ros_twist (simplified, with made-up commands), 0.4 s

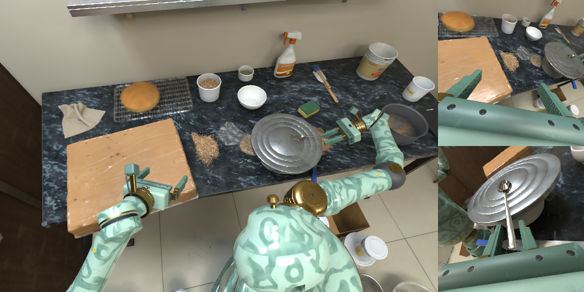R 100 -624 990, 63 66 -41, 61 -75 -26, 31. L 465 -61 1176, 24 -78 -58, -94 -34 7, 110. Camera 189 89 1779, 29 -46 -84, -83 -56 2

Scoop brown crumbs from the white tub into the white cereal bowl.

right_twist: {linear: {x: 0.002, y: 0.000, z: -0.002}, angular: {x: 0.00, y: 0.00, z: 0.00}}
right_gripper: {position: 0.000}
left_twist: {linear: {x: 0.000, y: 0.000, z: 0.000}, angular: {x: 0.00, y: 0.00, z: 0.00}}
left_gripper: {position: 0.110}
